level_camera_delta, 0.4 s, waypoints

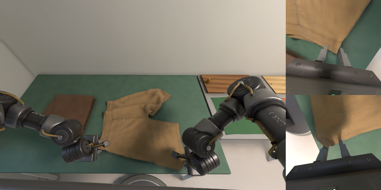R 213 699 143, 0 98 20, 0 -20 98, 35. L -227 699 209, 9 93 35, 1 35 -94, 35. Base. Head 2 52. Camera 730, 0 78 62, 100 0 0

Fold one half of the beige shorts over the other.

R500449503500500500503 L500450501500500500502
